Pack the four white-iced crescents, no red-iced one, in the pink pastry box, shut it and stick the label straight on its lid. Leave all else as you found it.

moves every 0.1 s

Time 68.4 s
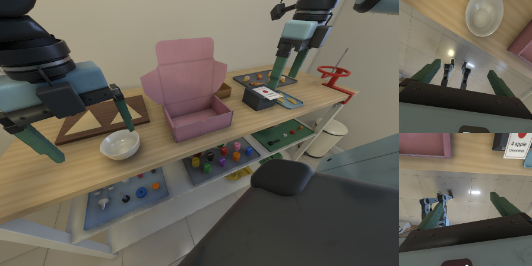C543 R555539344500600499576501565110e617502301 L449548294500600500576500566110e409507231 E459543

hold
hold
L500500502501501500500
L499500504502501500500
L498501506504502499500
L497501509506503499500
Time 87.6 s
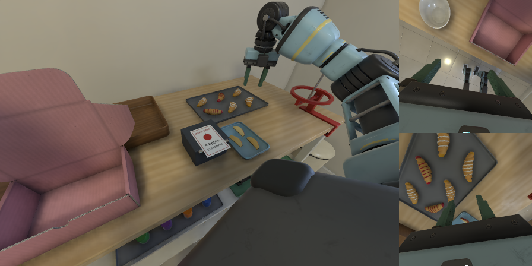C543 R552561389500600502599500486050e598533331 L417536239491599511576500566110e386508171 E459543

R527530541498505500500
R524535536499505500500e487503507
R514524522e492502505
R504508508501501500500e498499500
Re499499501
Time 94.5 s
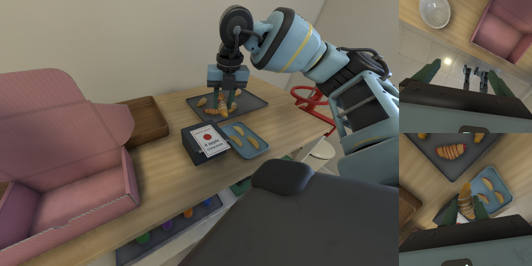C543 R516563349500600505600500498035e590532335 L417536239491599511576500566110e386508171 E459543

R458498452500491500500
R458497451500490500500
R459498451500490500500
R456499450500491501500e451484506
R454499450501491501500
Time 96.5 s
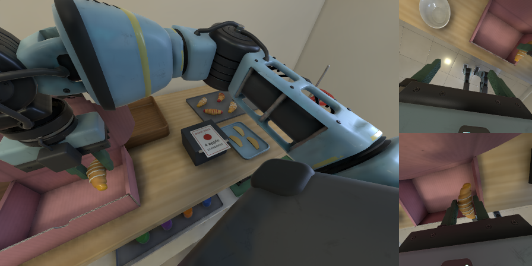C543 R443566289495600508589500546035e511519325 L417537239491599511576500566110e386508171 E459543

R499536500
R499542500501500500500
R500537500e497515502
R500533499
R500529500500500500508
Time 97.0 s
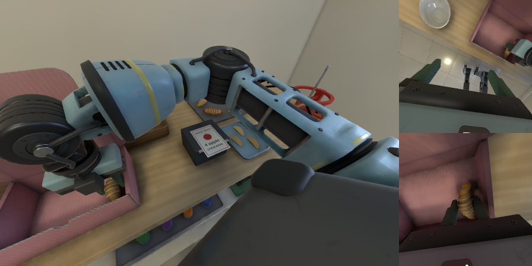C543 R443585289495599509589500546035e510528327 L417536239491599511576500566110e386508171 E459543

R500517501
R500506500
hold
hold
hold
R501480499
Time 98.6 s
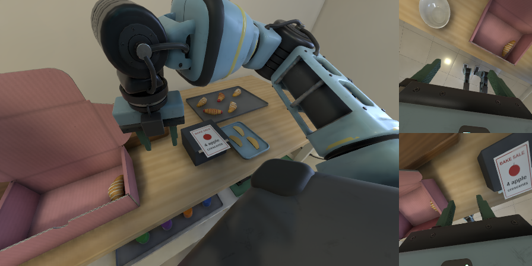C543 R477562307496599511597501525050e546519339 L417536239491599511576500566110e386508171 E459543

R547501547501511499500e561510505
R545502553501510499500e559513501
R543502556500510499500
R541502558500511499500
R539502557501511500500
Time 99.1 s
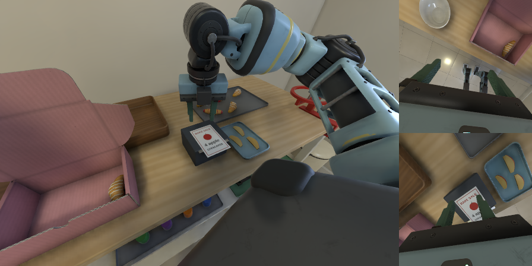C543 R499563332499599511600500508050e576526339 L417536239491599511576499566110e386508171 E459543

R540502558501511500500
R541503559501510500500e532509490
R540506558501510500500e525507491
R538507556501511500500e518506493
R536510553501511499500
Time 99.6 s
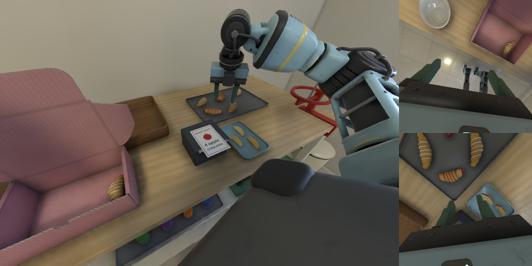C543 R520565363501599512599500488050e592532335 L417536239491599511576500566110e386508171 E459543

R534512551502511499500
R534515551502511499500
R533515549501510500500
R521511531501506500500
hold
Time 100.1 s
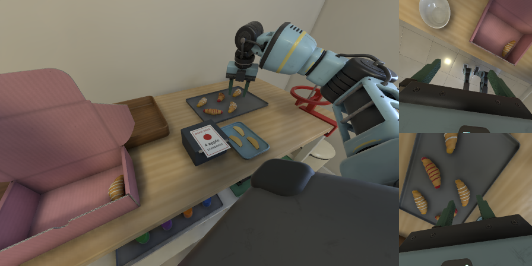C543 R538572389504599512595500469050e594535334 L417537239491599511576500566110e386508171 E459543

R499500501
R498499500
R498503501
R497519503500501500500
R496536504501502500500
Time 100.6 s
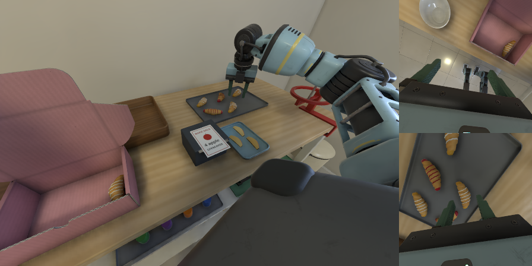C543 R538576391504599513595500468050e594536334 L417537239491599511576500566110e386508171 E459543

R497542504
R499536504
R501521503
hold
hold
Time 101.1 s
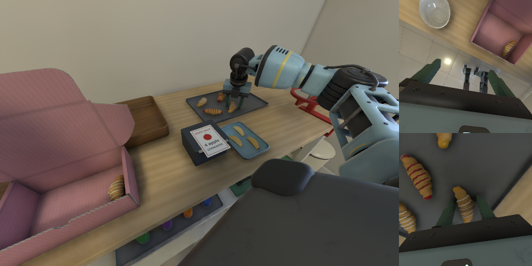C543 R538591392505599514594500467050e594540334 L417537239491599511576500566110e386508171 E459543

R500499500500500500497
hold
R500500500500500500497
hold
R499500500500500500497
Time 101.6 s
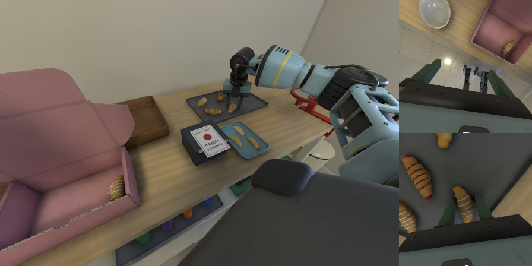C543 R538590392505599514594500467044e594540334 L417537239491599511576500566110e386508171 E459543

hold
R500500500500500500497
hold
R500500500500500500497
hold
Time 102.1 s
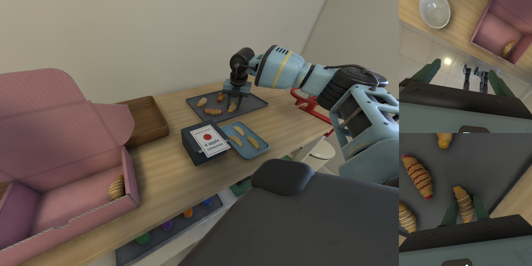C543 R538590392505599514594500467035e594540334 L417537239491599511576500566110e386508171 E459543

R500500500500500500497
hold
hold
hold
R499480499e499491500 L487500481500500500460e495516484
R498461495 L474499462500500500460
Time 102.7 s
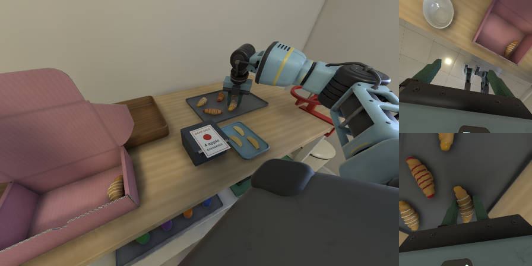C544 R538588392505599514594500467034e594538334 L415536236491599511576500565108e385510168 E459543

R490456483500497500500 L468499452500500500460
R482466472499495500500 L472499456500500500460
R475475464500493500500 L483500474499500500471
R471480458500491500500 L494500491
R468483454499491500500 L499500500
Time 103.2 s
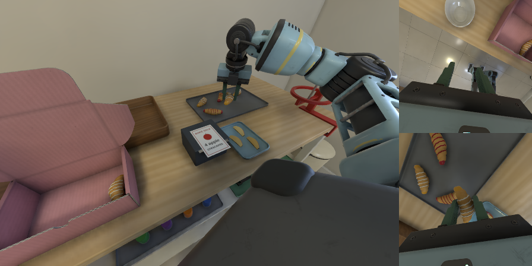C543 R526569374503599514598500479034e593534334 L405536219491599511576500566050e385520152 E459543

R467486452499491500500e488490504
R465489449500490500500e485489505
R464492446500490500500e482489506
R463494445499491500500
R463496445499491500500
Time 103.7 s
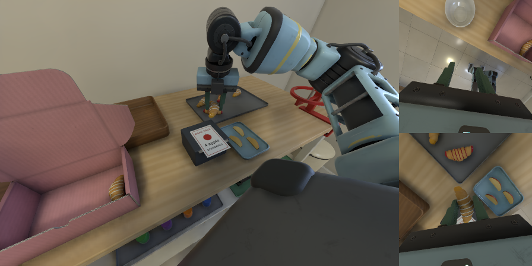C543 R508564346501599515600500496034e584529337 L404536219491599510576500566050e385520152 E459543

R463498446499491500500
R463498447499490500500e461488507
R462498447499490500500e457485505
R461498448499491500500e450484502
R459498451500491500500e447484499
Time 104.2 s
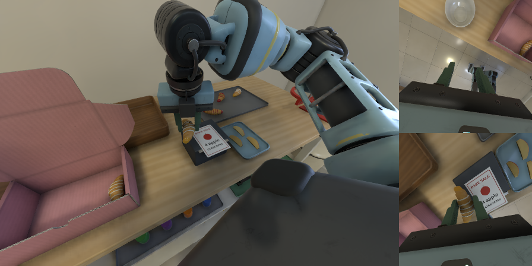C543 R490563321499599514599499512034e562522340 L404536219491599510575500566050e385520152 E459543

R456499455500491501500
R454500461499491500500
R451500465499490500500
R444501468500490501500e442494483
R439502470500491501500e441494477
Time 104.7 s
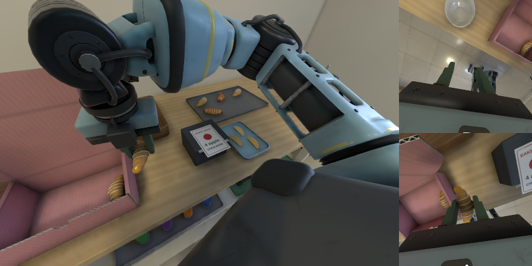C543 R464563299496599513596500529034e531517334 L404536219491599510575500566050e385520152 E459543

R439503473500491500500
R443505475500490500500
R448507478500490501500
R453508480500491501500
R471506488
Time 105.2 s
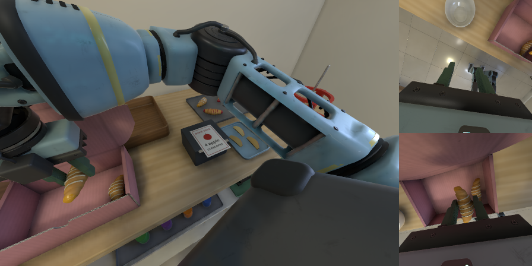C543 R433566284494599512589500546034e504519319 L404536219491599510575500566050e385520152 E459543

R489502497
hold
R501500502
hold
hold
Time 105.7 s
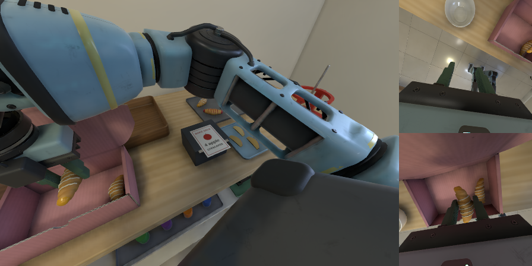C543 R432567285494599512589500546034e502519318 L404536219491599510576500566050e385520152 E459543

R497517508
R493534515500499500500
R493540515
R495537510
R498534505
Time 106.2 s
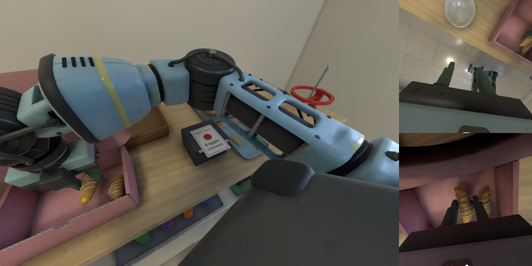C543 R430582290494599512589500546034e502528320 L404536219491599510575500566050e385520152 E459543

R499530502501500500508e500511502
R500519500
hold
hold
hold
hold
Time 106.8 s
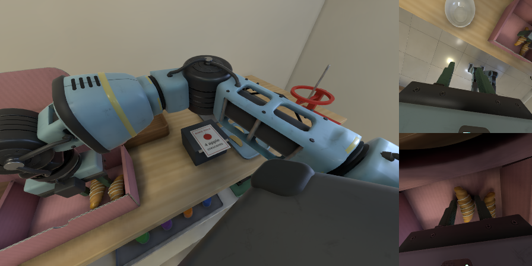C543 R430590290494599513589500546042e501531320 L404536219491599510575500566050e385520152 E459543

R502482497
R504464493
R509451489
R515449488500501500506
R526458497499504500500
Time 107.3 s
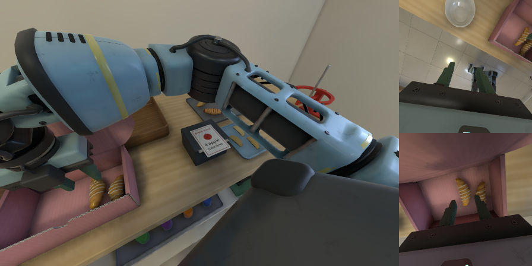C543 R434571286493599513589500546046e503521320 L404536219491599510576500566050e385520152 E459543

R536473509499508500504
R546485519500510500500
R552492524500511500500
R559496528499511500500e555497527
R563498532499511500500e564499526
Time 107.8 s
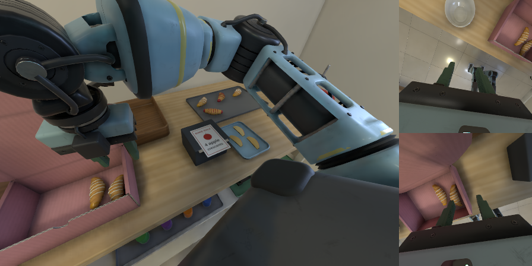C543 R458562296495599513595501530050e525516332 L404536219491599510576500566050e385520152 E459543

R557499535500511499500
R548501537500512499500
R539501542500512499500
R533501549500511499500
R526502556499511500500e542511504
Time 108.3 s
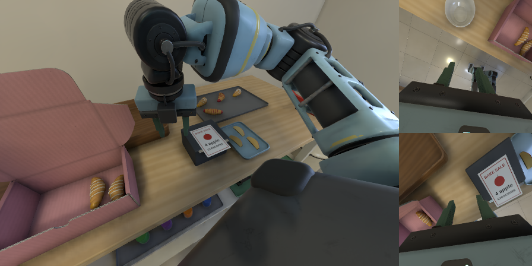C543 R482562318498599514600501509050e554521340 L404536219491599510576500566050e385520152 E459543

R520502561500511500500e533507501
R516501563500511500500
R514502564501511499500
R514503567501512499500
R514504568500511500500
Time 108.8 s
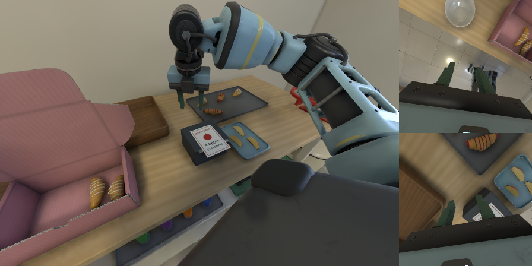C543 R491564352501599514599500488050e566526341 L404536219491599510576500566050e385520152 E459543

R514505567500511500500
R514507564501511500500e495502501
R512510559501511500500e491501501
R511512556501511500500
R511514556501511500500
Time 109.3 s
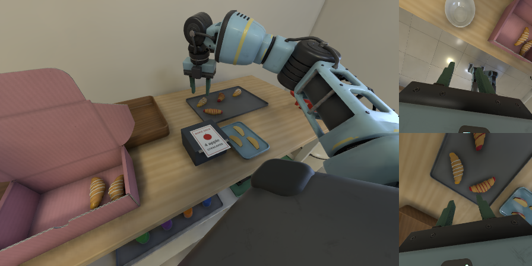C543 R498568385504599512595500468050e563528341 L404536219491599510576500566050e385520152 E459543

R510515554501510500500
R506511536501507500500
hold
hold
hold
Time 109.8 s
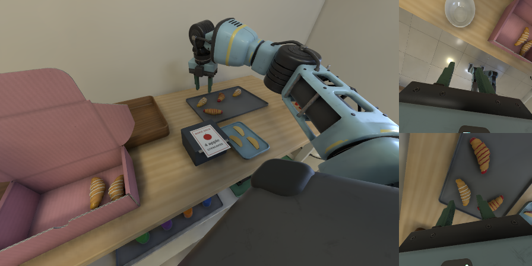C543 R501573400505599512591500459050e555530342 L404536219491599510576500566050e385520152 E459543

hold
hold
R499500501
hold
hold
R499501500
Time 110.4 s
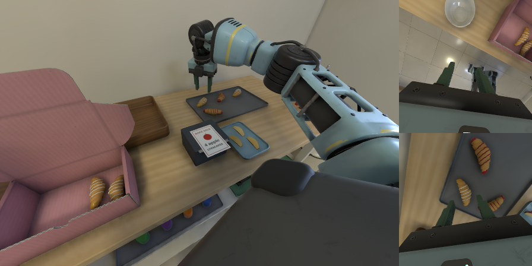C543 R501573400505599513591500459050e555529342 L404536219491599510576500566050e385520152 E459543

hold
hold
R500519502
R500538504500499499500
R502544506
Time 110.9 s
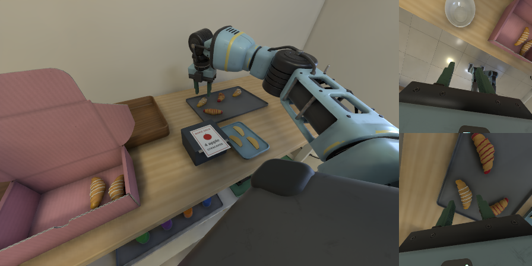C543 R501581401506599512591500459050e555533342 L404536219491599510576500566050e385520152 E459543

R502536505
R501520503
R500506501
hold
R500500500500500500497
